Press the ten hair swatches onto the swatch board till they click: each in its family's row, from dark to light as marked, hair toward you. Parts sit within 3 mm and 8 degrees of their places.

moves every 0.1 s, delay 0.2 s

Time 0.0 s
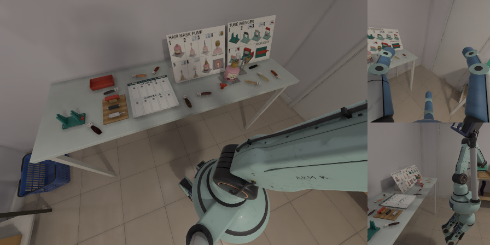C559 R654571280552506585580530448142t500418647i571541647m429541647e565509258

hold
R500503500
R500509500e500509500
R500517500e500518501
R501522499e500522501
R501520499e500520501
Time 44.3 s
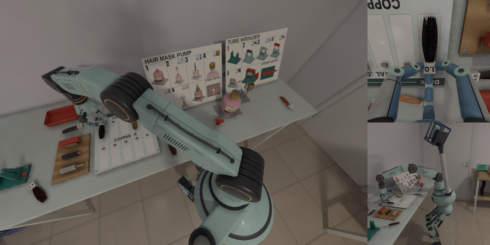C559 R389640333503599489402505518020t500481647i519512646m488507645e465563304

R500510500
R500512500t501520489i479479484m508494495
R500512500t501521489i477478483m511493494
R500510500t500522488i474484484m520488485
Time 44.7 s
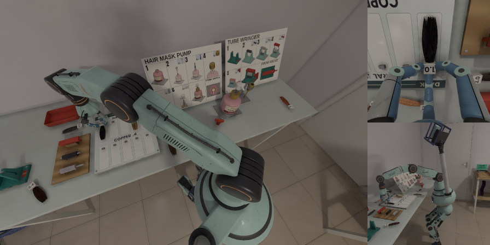C559 R389642333502599490402504518020t500482647i519512646m489507645e464563305

R500506500t500522489
R500499500
R500496500500500500500m519488486
R500496500
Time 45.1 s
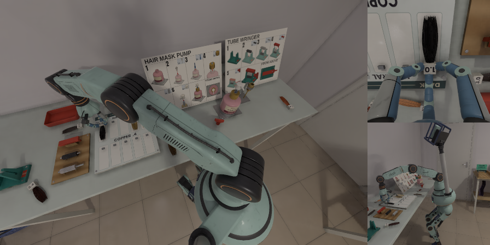C559 R389642333502599489402504518019t500482646i518513646m490507644e465563305

hold
hold
R500496500t500511495i486490493m510494494
R500495500t500500499i499500500m501500500
R505492502t500498500i502501500m498501500
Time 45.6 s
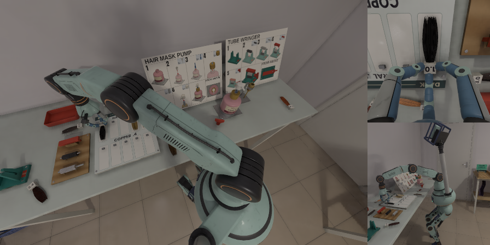C559 R389642333503599489402505518019t500482646i518513646m490507644e465563304

R511486504t500496500i503502500m497502500
R523478507t500489500i509503499m488506500
R533469511500501500500t500486500i512504499m484508501
R542463513501502501500i507502500m486507502
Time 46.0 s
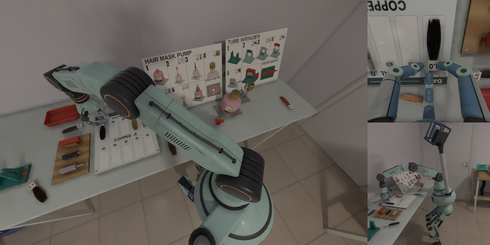C559 R393637334502599489402504518026t500479646i522515647m487509645e467559304

R547460515502503502500
R551459516503504502500i499499500m496502501
R553462516504506503500i499499500m498501500
R556466517506509505500
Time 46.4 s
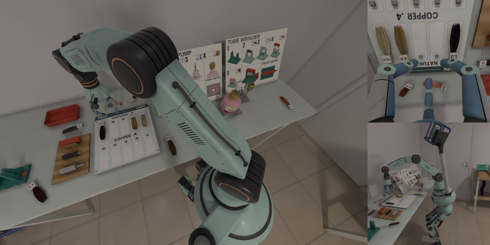C559 R411621341498600492402500522051t500467646i530518646m473516646e482539304

R558469517507512506500
R558472517508514506500
R558476517509516507500
R558480517510519508500
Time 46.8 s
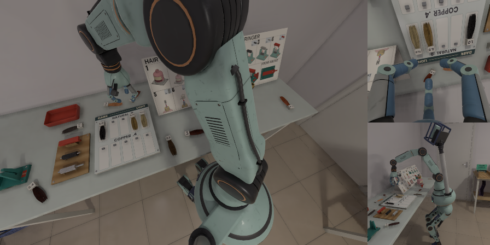C559 R436606349489599502407489536051t500466646i529517646m471517646e504519297

R559482517510521508500
R559484517508523508500
R559486518507525508500
R558489518505526507500
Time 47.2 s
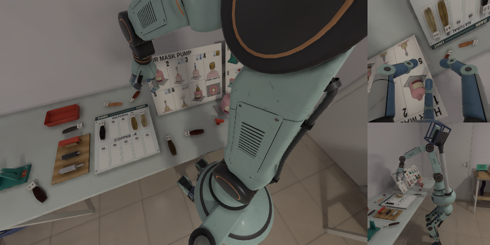C559 R461597357479596521424471558052t500466646i529517646m471517646e525509283

R557490517503527506500
R557491517501529506500
R556492517499530505500
R556493517498531505500
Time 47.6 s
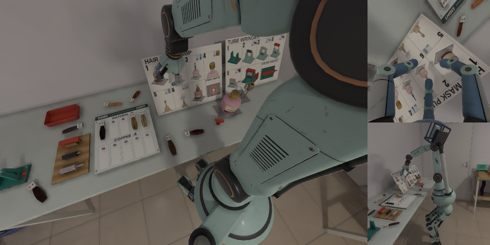C559 R487592365479591535457459581052t500466646i529517646m471517646e534506270

R556495517498532506500
R556496516498533507500
R556497514498533507500
R556499513499533507500
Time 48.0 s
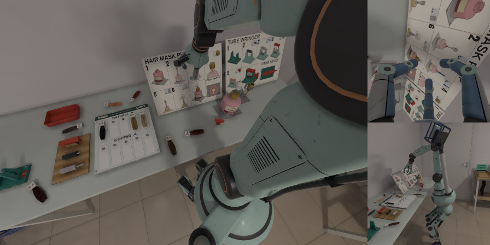C559 R512589372488591540502460592052t500466646i529517646m471517646e533505266

R557500513500534507500
R557501512500534507500
R556503510500532507500
R557505508501532507500
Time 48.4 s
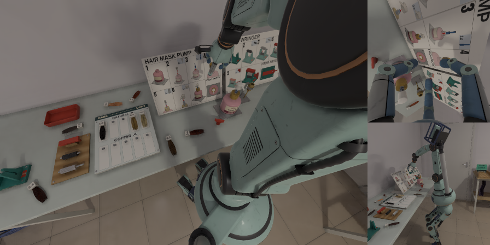C559 R537589378497591542550465579052t500466646i529517646m471517646e531506268

R559506507501533507500
R559507506500532507500
R559509505498530507500
R560512503495529507500
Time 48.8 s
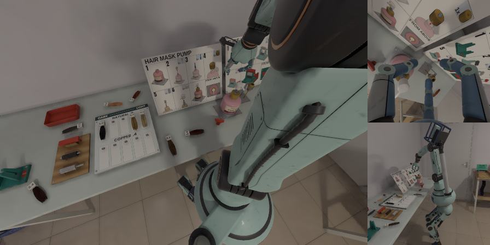C559 R562591381506591542585473545052t500466646i529517646m471517646e531506276

R559514501492527506500
R561516499490526507500
R561518497489524507500
R562521495489521507500
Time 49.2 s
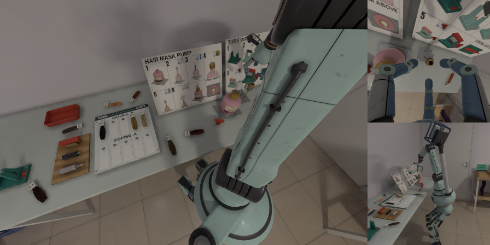C559 R588596381511595530599486508052t500466646i529517646m471517646e538509289

R561523493489518506500
R560526490490515506500
R560528488492513505500
R558530487494509504500
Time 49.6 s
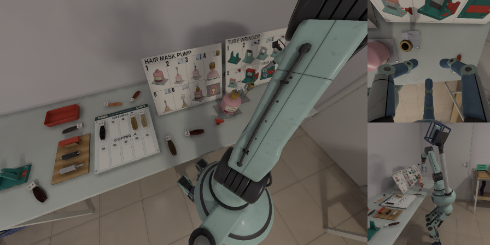C559 R615605378506599510598496479052t500466646i529517646m471517646e555516306

R556532486495506503500
R556534485497504502500
R553534484
R548533484
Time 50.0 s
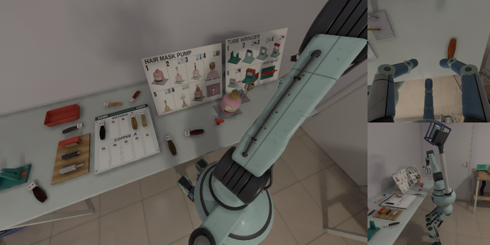C559 R641619372500600501594500467052t500466646i529517646m471517646e576529316

R540529487500500499500
R527520491
R516512495
R507505498
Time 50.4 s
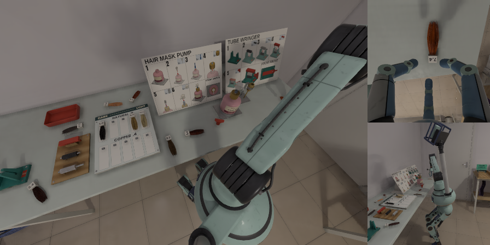C559 R660633365499600500594501466052t500466646i529517646m471517646e593541318

R502502500
hold
hold
R498506501
R497513502
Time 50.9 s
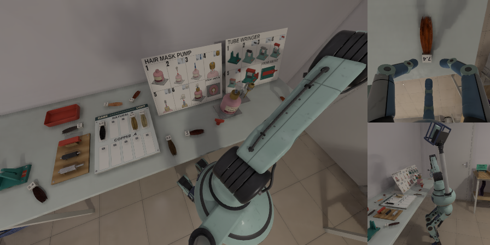C559 R664635364500600500594500466052t500466646i529517646m471517646e596544318

R498518502500499500500
R499521501
R499518500
R500512500
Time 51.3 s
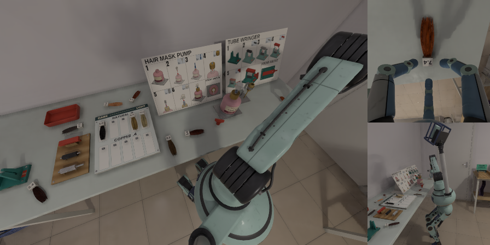C559 R663639365500600500594500467052t500466646i529517646m471517646e596546319

R500506500
hold
hold
hold
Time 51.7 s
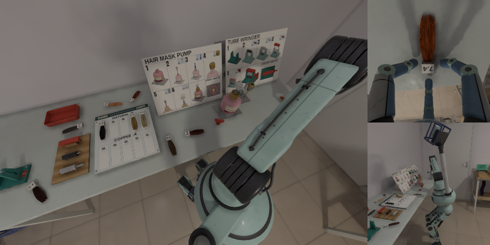C559 R663645365500600500594500467052t500466646i529517646m471517646e597548320

R499501500t500511500i490494500m510494500
R498501500
Rt500511500i490494500m510494500
R500499500t500510500i490494500m510494500
Rt500505498i494496497m506496497
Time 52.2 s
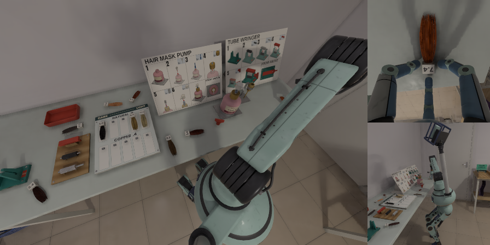C559 R662646365500600500594500467037t500474646i523514647m477513647e597548320

R500498499t500511494i485490491m514492492
R496494498t500518489i477484483m520489485
R492487496t500519490i477484484
R485474492500499500500t500513494i485487490m511495494
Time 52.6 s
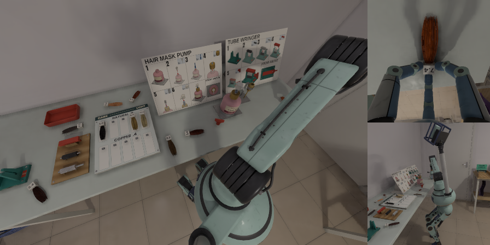C559 R662645365500600500594500467023t500479646i518512646m486508645e597547320

R477464486501498499500i486488491m509496496
R467458480502495498500i485487491m510495496
R458458475502491497500t500516492i482485488m513494493
R452465471503486495500t500518491i480483486m516492491
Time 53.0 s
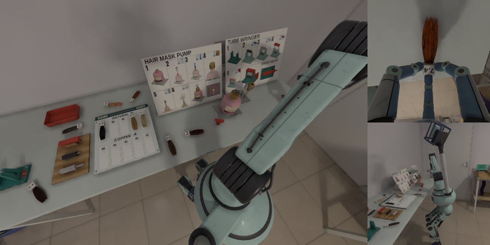C559 R656635361501600501595499468021t500480645i517512645m487507643e590537316

R449474470504482493500i479482485m517491490
R446484470504477491500
R446493471504473491500m516492491
R446500474503470491500
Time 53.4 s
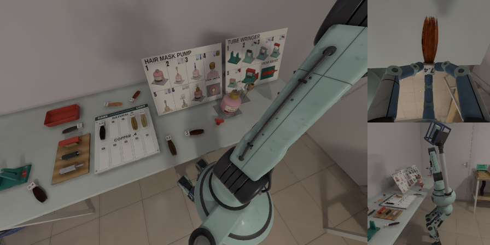C559 R636620350509599508599492487021t500480645i517511645m488507643e567517302

R448504478501468491500
R449506483499466491500
R449507487497465493500
R449507491495463495500t500519490i479482484m515492491
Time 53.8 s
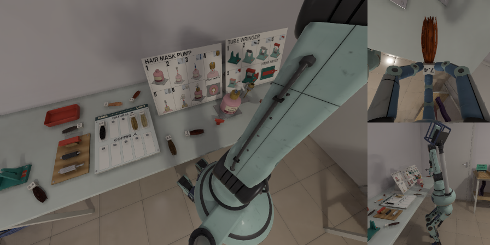C559 R613619339518596519592476530021t500480645i517511645m488507643e543508287

R450507494493462497500
R452506497492462499500
R452506500491461499500
R452506503491462499500
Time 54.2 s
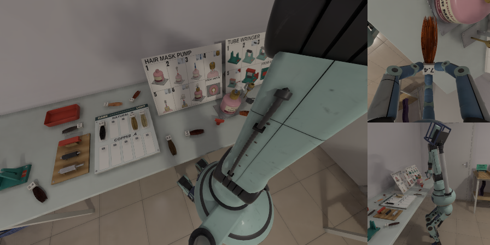C559 R591622334516596523560472575021t500480645i517511645m488507643e530506276

R451506504492462500500i479481485m514493492
R451506505494462500500
R450505505495461500500
R449504505496462499500
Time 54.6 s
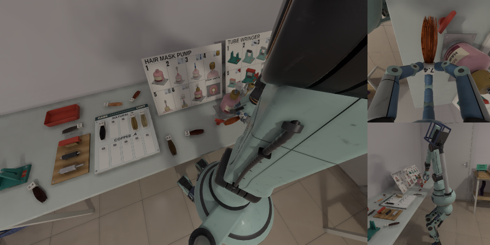C559 R569625334508598517508482598021t500480645i517511645m488507643e528506269

R448504506497463499500i479480484
R446503506497465500500
R444502505497465500500
R443502504496467500500
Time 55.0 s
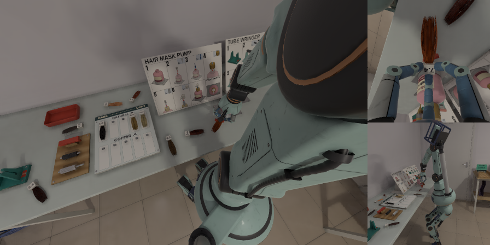C559 R547627336502599514452489587021t500480645i518511645m488507643e530506266

R441501503495469500500t500520489m513493493
R438500501493472500500
R436500498492475500500
R434499495492479500500
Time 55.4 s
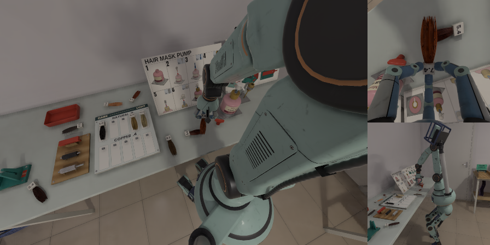C559 R522628337499600508416495554021t500480645i518511645m488507643e533506270

R435498491492483499500
R435498487494488499500m512494494
R434498484496493500500
R434499481497497500500
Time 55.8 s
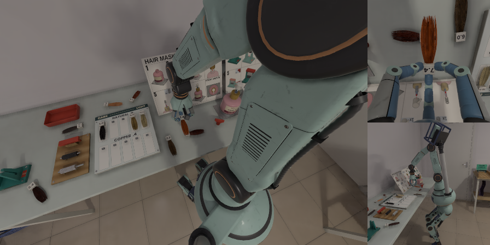C559 R494627333501600496403502524021t500480645i518511645m488507644e528508281

R435501478
R436506476
R438511475
R448518478
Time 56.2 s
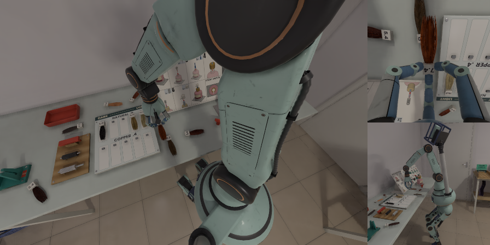C559 R466627324503600493401504517021t500480645i518511645m488507644e518511287

R459523483i479479483m511494494
R474522489
R486516494
R494509498t501517491i482480486m508496497
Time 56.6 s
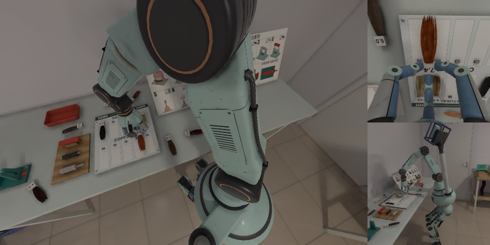C559 R443634314503600492401504517021t500480645i518511645m488507644e503518291

Rt501514493i487483489m503499499
R500500501500500501500t501515493i486482489
Rt501516492
R500500500
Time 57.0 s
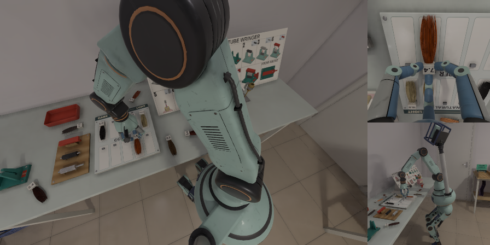C559 R440639313502600492402504517021t500479645i518510645m487508644e499520292

R500501500501501500500
R499501500504502501500
R498501500507502502500
R498501500
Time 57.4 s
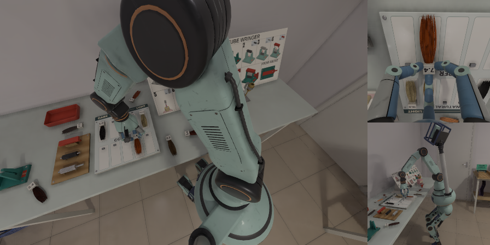C559 R440639313502600493402503518022t500480645i518510645m487508645e499520291

R499502500
R500504500501500500500
R501504500
R500504500
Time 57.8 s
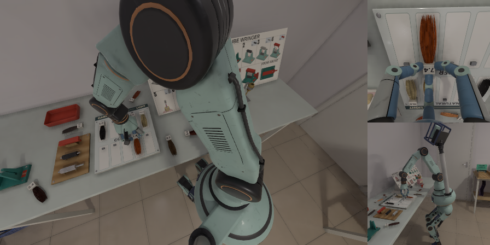C559 R439639313500600499402500520022t500480645i518510645m487508645e500519290

R500506500t501516492i484483488m503497498
R500509500
R500510500
R500510500t501517492i483482488
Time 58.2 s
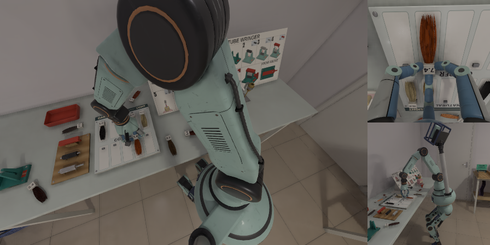C559 R439641313500600500402500520022t500480645i518510645m487508644e499520291

R500512500t501517492i481481487m506496498
Ri478487488m517490488
R500508500t500518491i477487487m518489487
R500502500t500518492m518490488
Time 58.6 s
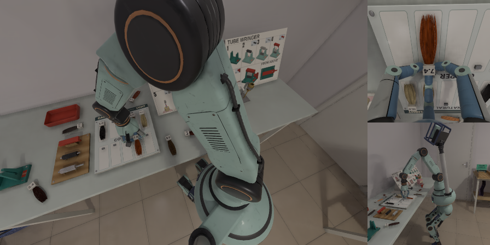C559 R439643313500600499402500519021t500480645i518510644m487507644e497521291

R500495500
R499495500
R499496500
hold
